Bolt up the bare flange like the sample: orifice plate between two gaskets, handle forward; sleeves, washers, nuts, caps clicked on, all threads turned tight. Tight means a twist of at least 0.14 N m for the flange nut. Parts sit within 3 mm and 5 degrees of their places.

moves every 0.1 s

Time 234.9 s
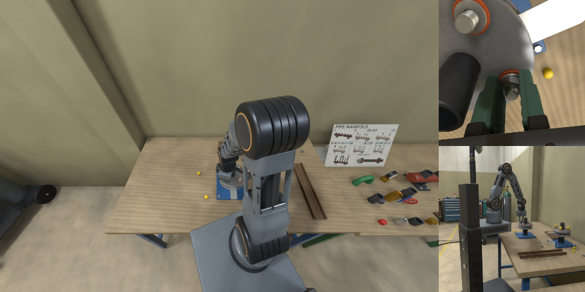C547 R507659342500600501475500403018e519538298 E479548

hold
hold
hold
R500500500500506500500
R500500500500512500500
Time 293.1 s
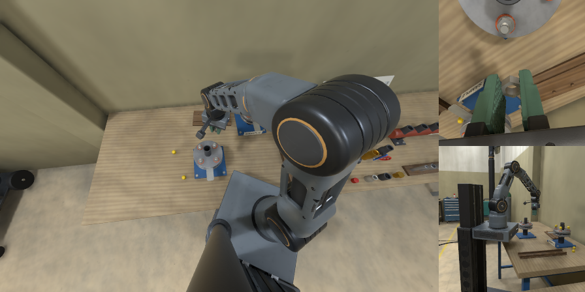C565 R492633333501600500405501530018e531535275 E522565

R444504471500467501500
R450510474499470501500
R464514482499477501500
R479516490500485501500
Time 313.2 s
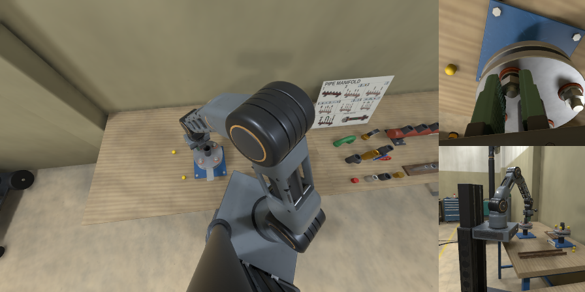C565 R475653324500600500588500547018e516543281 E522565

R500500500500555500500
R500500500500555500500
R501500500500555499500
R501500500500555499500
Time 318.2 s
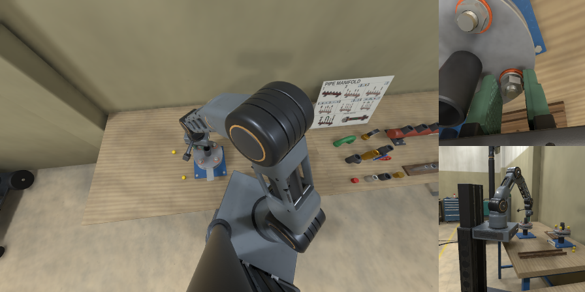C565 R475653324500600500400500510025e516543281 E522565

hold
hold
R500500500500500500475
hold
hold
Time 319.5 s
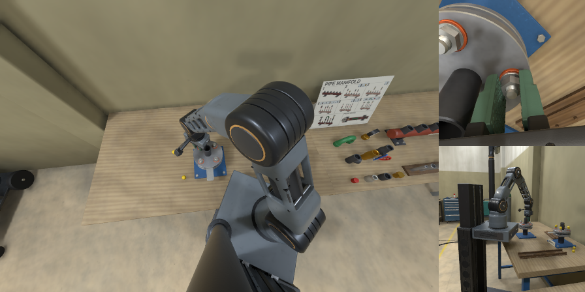C565 R475653324500600500420500560018e516543281 E522565

R500500500500555500500
R500500500500555500500
R501500500500555499500
R501500500500555499500
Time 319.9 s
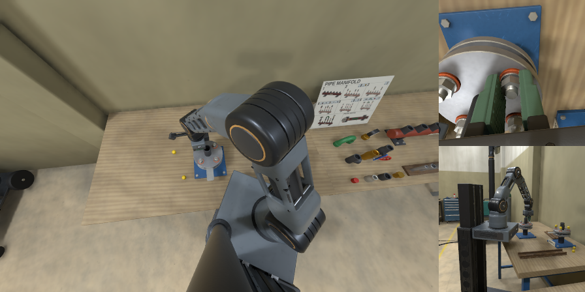C565 R475653324500600500487500599018e516543281 E522565

R500500500500555500500
R500500500500555500500
R500500500500555500500
R500500500500555500500
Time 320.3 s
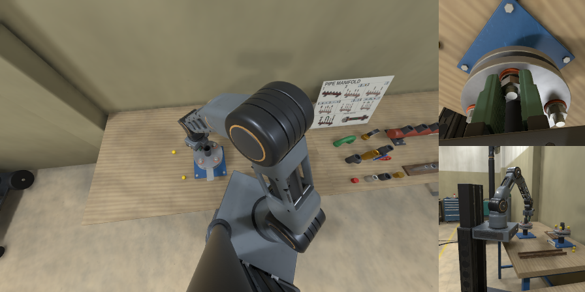C565 R475653324500600500563500578018e516543281 E522565

R500500500500555500500
R500500500500555499500
R500500500500555499500
R500500500500556500500
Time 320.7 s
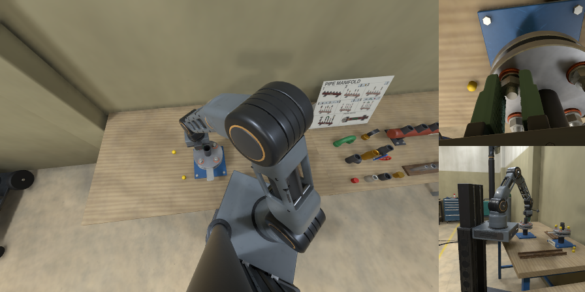C565 R475654324500600500598500519018e516543281 E522565

R500500500500556500500
R500500500500555500500
R500500500500555500500
R500500500500555500500
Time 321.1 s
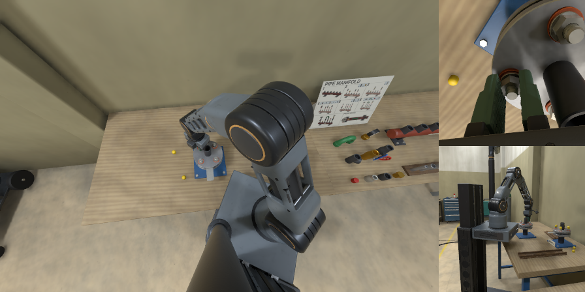C565 R475654324500600500575500434018e516543281 E522565

R500500500500555500500
R500500500500555500500
R500500500500555499500
R500500500500555499500
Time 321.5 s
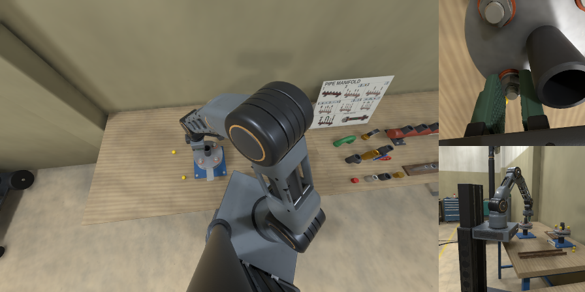C565 R475654324500600500505500400018e516543281 E522565

R500500500500555500500
R500500500500554500500
R500500500500537500500
R500500500500516500500
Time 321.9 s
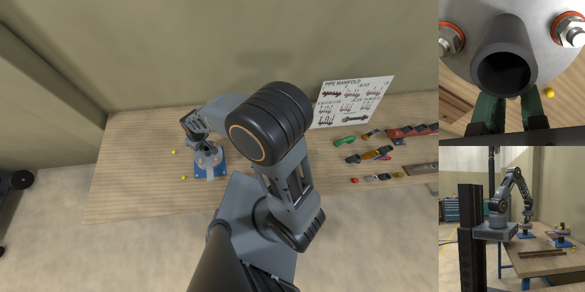C565 R475654324500600500445500416018e516543281 E522565

hold
hold
R500500500500499500510
R500500500500499500507
R500500500500500500500
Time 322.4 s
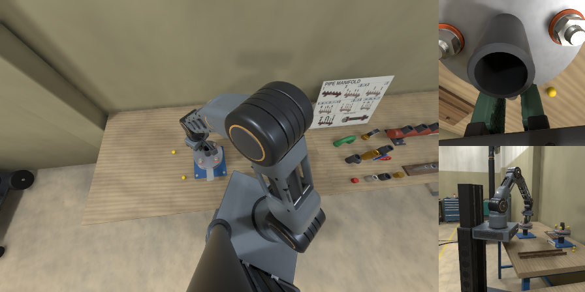C565 R475654324500600500445500417022e516543281 E522565

hold
R501500500500499500500
R501500500500482500500
R500500500500460500500
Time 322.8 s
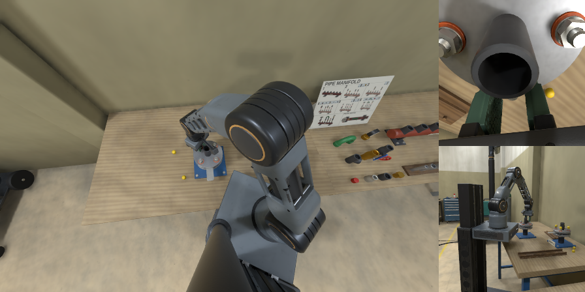C565 R475654324500600500453500412025e516543281 E522565

R500500500500448500500
R500500499500445500500
R500500499500445500500
R500500500500445501500
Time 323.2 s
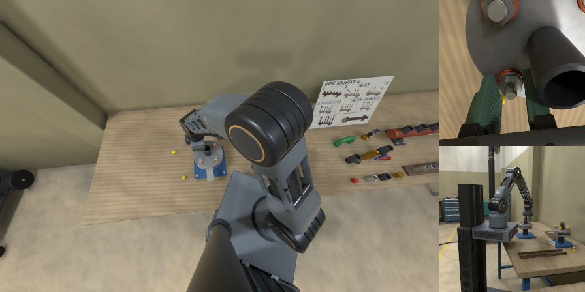C565 R475654324500600500528500404025e516543281 E522565

R501500501499445501500
R501499500500445500500
R500500500500445500500
R500500500500445500500
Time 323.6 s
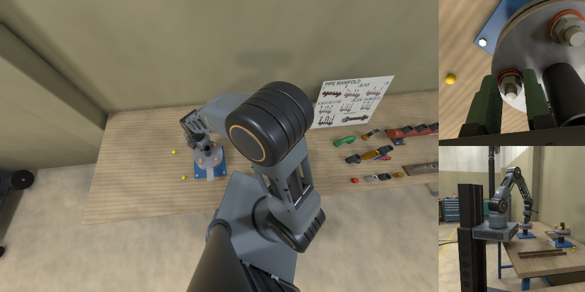C565 R475654324500600500584500445025e516543281 E522565

R500500500500445500500
R500500500500445501500
R500500500500445500500
R501500500500445500500
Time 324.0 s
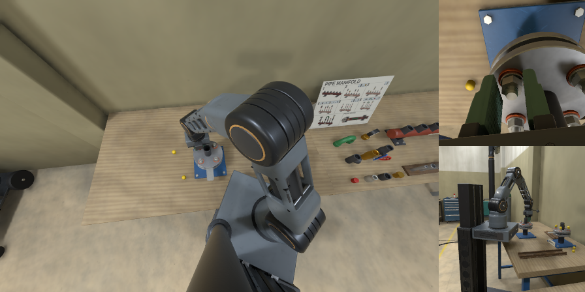C565 R475654324500600500595500532025e516543281 E522565

R500500500500445500500
R500500500500445500500
R500500500500445500500
R500500500500445500500
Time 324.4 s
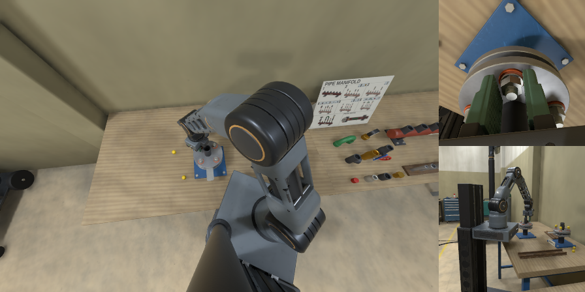C565 R475654324500600500543500590025e516543281 E522565

R500499500500445500500
R500499500500445500500
R500500500500445501500
R500500500499445500500
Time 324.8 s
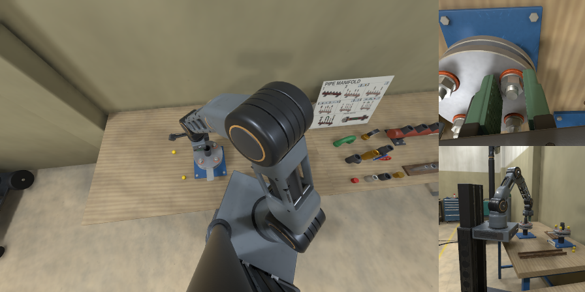C565 R475654324500600500474500597025e516543281 E522565

R501500500500445500500
R500500500500445500500
R500500500500445501500
R500500500500446501500
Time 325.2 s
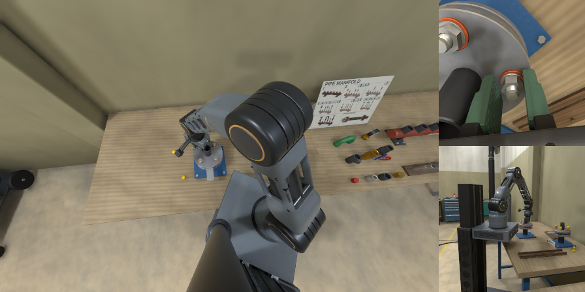C565 R475654324500600500408500539025e516543281 E522565

R501500500500463500500
R500500500500484500500
R500500500
hold
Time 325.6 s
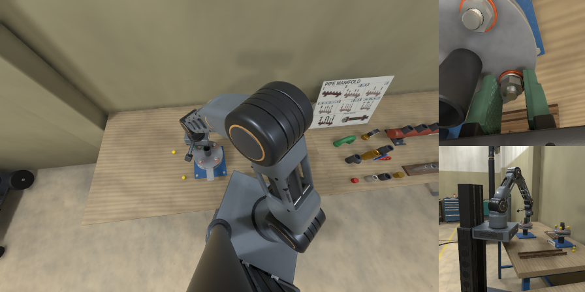C565 R475654324500600500400500506025e516543281 E522565

R501500500500501500475
hold
hold
hold
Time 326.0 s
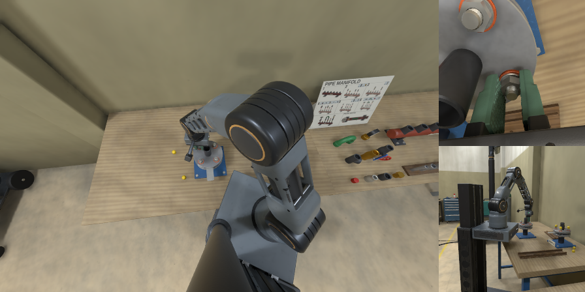C565 R475654324500600500400500507019e516543281 E522565

R500500500500501500500
R500500500500518500500
R500500500500540499500
R500500500500553499500
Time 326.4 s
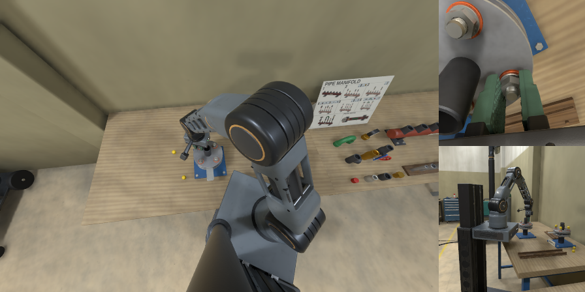C565 R475654324500600500406500534018e516543281 E522565

R500500500500555499500
R500500500500556500500
R500500500500556500500
R500500500500556500500
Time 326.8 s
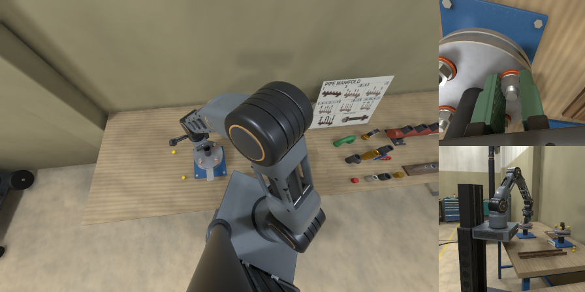C565 R475654324500600500451500587018e516543281 E522565

R500500500500556500500
R500500500500556499500
R500500500500556499500
R500500500500556500500
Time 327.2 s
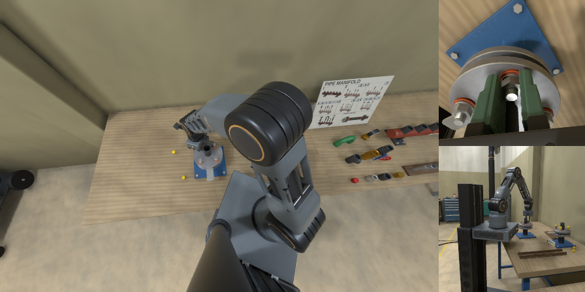C565 R475654324500600500540500592018e516543281 E522565

R500500500500556500500
R500500500500556500500
R500500500500556500500
R500500500500546500500
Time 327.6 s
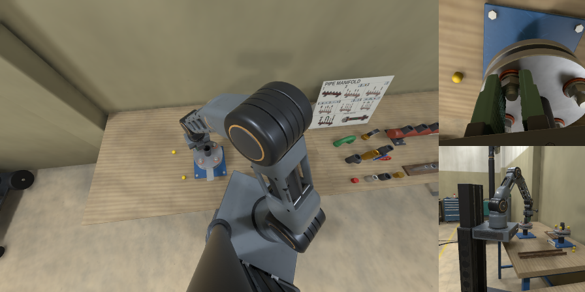C565 R475654324500600500594500534018e516544281 E522565

R500500500500533500500
R500500500500526500500
R500500500500524500500
R500500500500523500500
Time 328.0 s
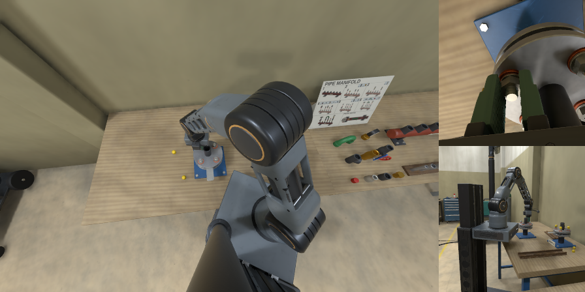C565 R475654324500600500600500491018e516543281 E522565

R500500500500523500500
R500500500500524500500
R500500500500524500500
R500500500500523500500
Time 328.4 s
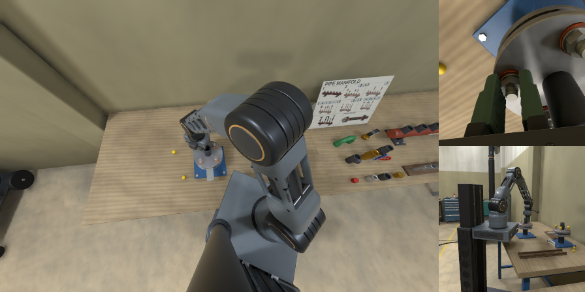C565 R475654324500600500591500458018e516543281 E522565

R500500500500523500500
R500500500500524500500
R500500500500524500500
R500500500500519500500
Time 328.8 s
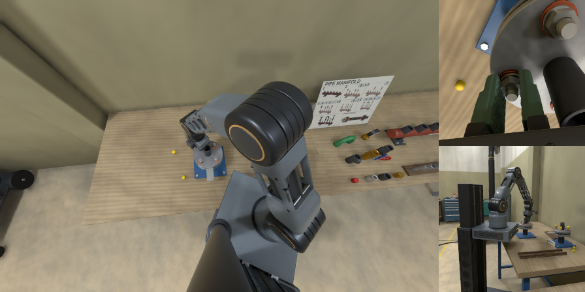C565 R475654324500600500574500433018e516543281 E522565

R500500500500493500500
R500500500500486500500
hold
hold
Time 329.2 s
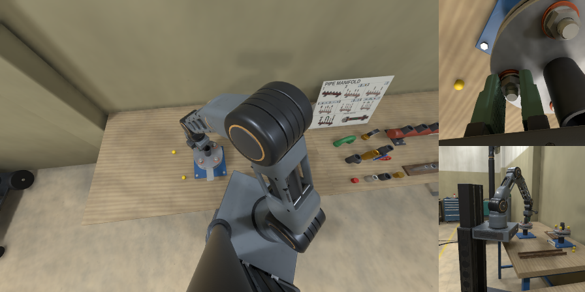C565 R475654324500600500575500434018e516543281 E522565

hold
R500500500500506500500
R500500500500513500500
R500500500500516500500
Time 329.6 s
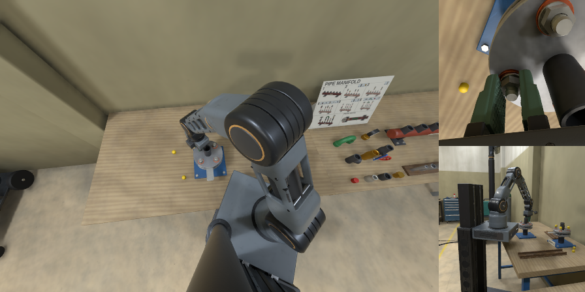C565 R475654324500600500570500429018e516543281 E522565

R500500500500515500500
R500500500500510500500
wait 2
R500500500500501500510
R500500500500501500509
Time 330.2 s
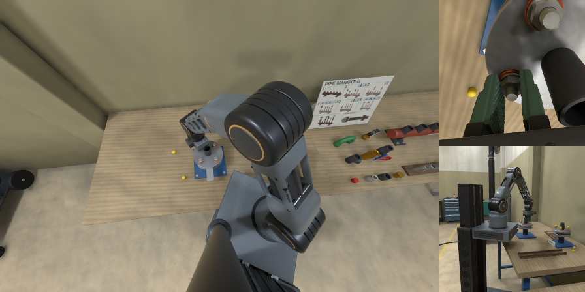C565 R475654324500600500560500420019e516543281 E522565

hold
hold
hold
hold
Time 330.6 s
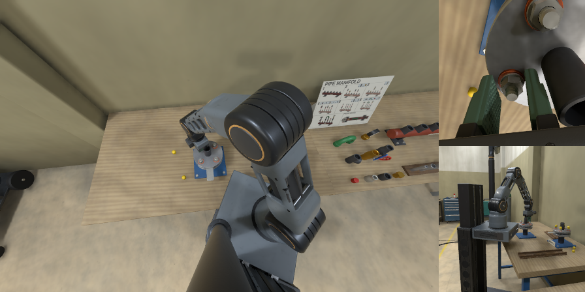C565 R475654324500600500560500420028e516544281 E522565

R501497500
R501486500
R499472499
R495457495
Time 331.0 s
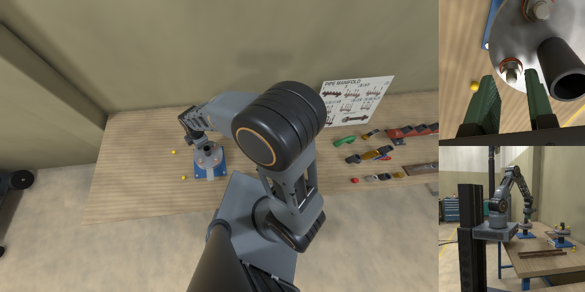C565 R475648323500600500559500420028e518541279 E522565

R490454487
R480479474
R470512464
R468536462
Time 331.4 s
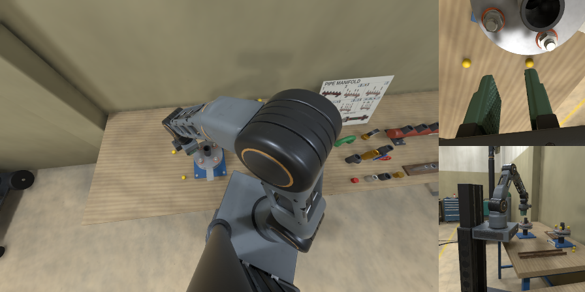C565 R465641312500600501560501420028e519538272 E522565

R471545465500499500500
R473548467
R474550468
R477550471
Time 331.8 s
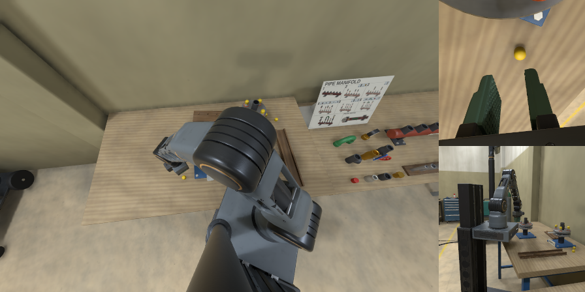C565 R455659300500600501560500420028e504546272 E522565

R481547476
R487536485
R493526492
R498515497
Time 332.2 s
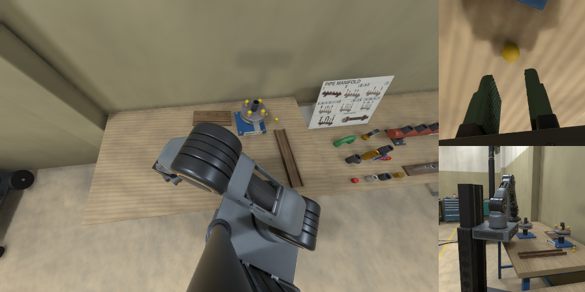C565 R449676292500600501560500420028e493556273 E522565

R500508498
R500503500
hold
hold
hold
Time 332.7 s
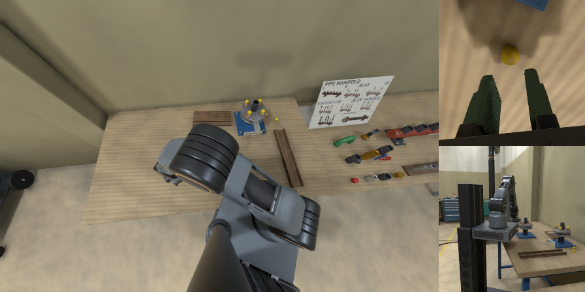C565 R449677292500600500560501420028e492557273 E522565

R505509503500500500505
R510519507
R509523506
R505520503
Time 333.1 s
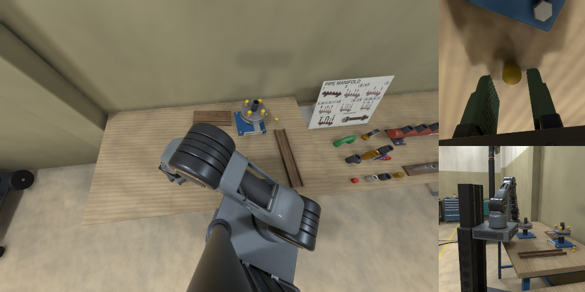C565 R451683294500600500560500420033e491561275 E522565

R502514501500499500500
R501509501
R500504500
hold
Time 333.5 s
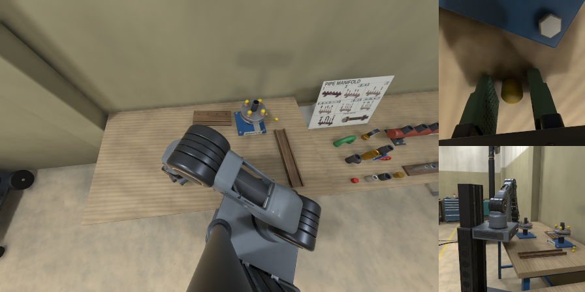C565 R452688294500600500561500421033e489564277 E522565

hold
hold
R500500500500500500467
hold
hold
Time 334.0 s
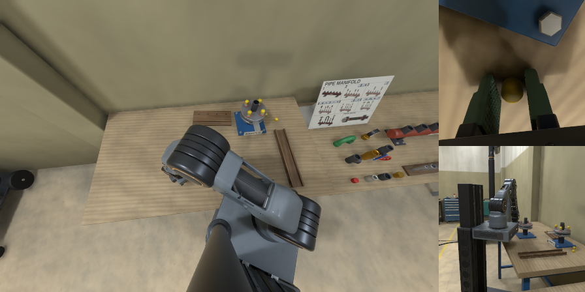C565 R452688294500600500561500421029e489564277 E522565

hold
hold
hold
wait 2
R500486500
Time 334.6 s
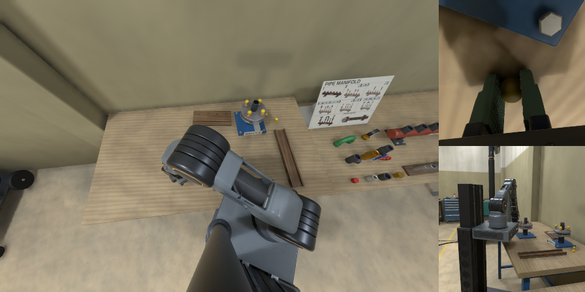C565 R452688294500600500561500421020e489564277 E522565

R500470500
R500453500500499500500
R501444500500497500500
R503438501500496500500
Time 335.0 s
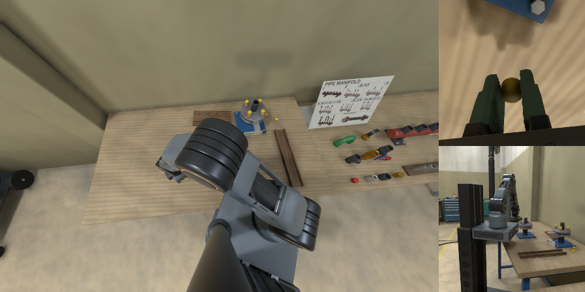C565 R452673294499600501562501421020e497552273 E522565

R509438504499496499500
R521444510499496499500
R534455516500496500500
R545473521500497500500
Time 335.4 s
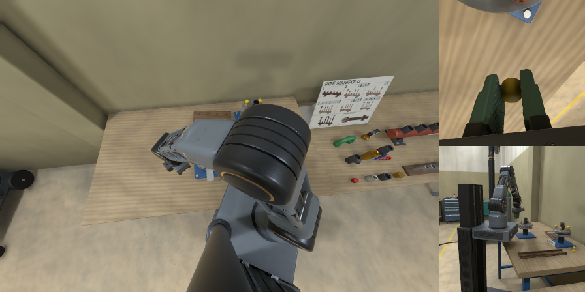C565 R460647298499600500567501426020e514539268 E522565

R548490522500497499500
R538501518
R525504512500498499500
R513505506
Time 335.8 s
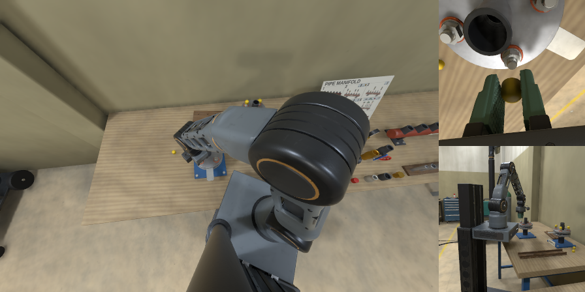C565 R476645305500600500569500428020e523535268 E522565

R505505503
hold
hold
hold
